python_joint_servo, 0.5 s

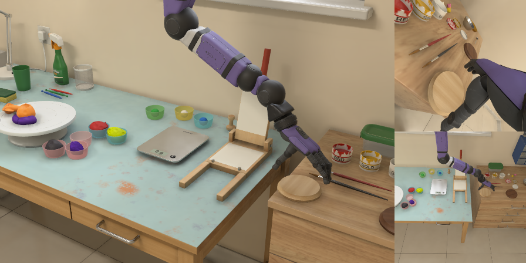R joints -1 -8 77 10 -31 -14, 394 -30 100, 1 -21 -98, 100 5 0, 93, tips 15 -27 114, 21 120 109, 4 121 112, -13 122 109, -29 116 87. Torso joints 534. Base. Camera 735 -1125 773, -47 76 -44, 85 53 1
arm.servo_j([-0.026, -0.138, 1.347, 0.183, -0.539, -0.242])
arm.gripper.move(0.093)
arm.move_thumb(0.015, -0.027, 0.114)
arm.move_index(0.021, 0.120, 0.109)
arm.move_middle(0.004, 0.121, 0.112)
arm.move_ring(-0.013, 0.122, 0.109)
arm.move_little(-0.029, 0.116, 0.087)
torso.move(0.534)
base.move(0.000, 0.000, 0.000)

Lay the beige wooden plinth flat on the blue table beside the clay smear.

arm.servo_j([-0.035, -0.124, 1.311, 0.181, -0.519, -0.237])
arm.move_index(0.021, 0.119, 0.109)
arm.move_ring(-0.013, 0.121, 0.109)
arm.move_little(-0.029, 0.116, 0.086)
